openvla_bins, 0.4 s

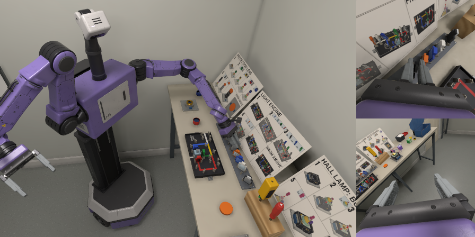R -458 204 736, 72 69 4, -56 63 -54, 94. L 319 143 1228, 51 85 16, -65 50 -57, 17. Base. Camera 1000, 5 -73 -69

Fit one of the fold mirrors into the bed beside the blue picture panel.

128 128 128 128 128 128 255 128 128 128 128 128 128 0 128 128 128
